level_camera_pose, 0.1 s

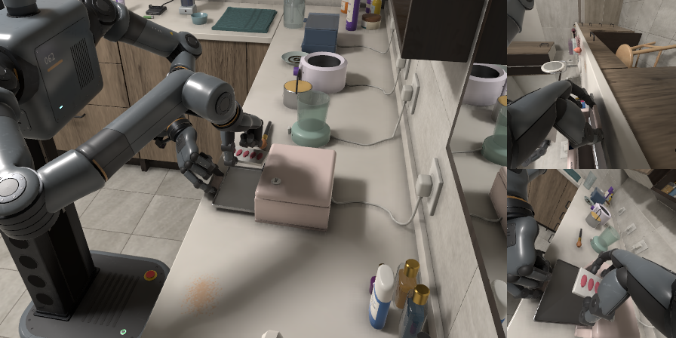R -31 562 818, 6 100 -2, 51 -1 86, 29, tips 17 15 109, 27 76 110, 6 45 63, -13 42 57. L -99 657 857, 77 61 -17, 12 12 99, 27, tips 16 -16 123, 26 -75 125, 6 -45 63, -14 -43 56. Camera 1524, -1 59 81, 100 1 0
R492641455506600498551499586029t500500500i500500500m500500500r500500500 L475664464577561483512512599027t500500500i500500500m500500500r500500500

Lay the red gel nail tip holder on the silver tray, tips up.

R489641460506600498541500591014t501505499i500496500r500499500 L475665464577561483512512599012t507469492i497530490
